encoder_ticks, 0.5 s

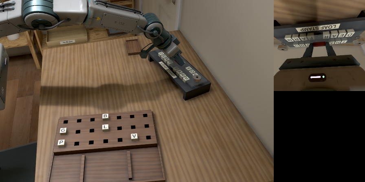R joints -153 -69 -146 53 -28 32 170, 856 -133 82, 56 8 -82, -14 99 0, 43. Torso joints 557. Camera 448 -896 697, 21 70 -68, 95 -31 -2
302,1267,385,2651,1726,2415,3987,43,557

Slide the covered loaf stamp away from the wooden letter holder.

291,1219,430,2566,1672,2449,3995,30,557
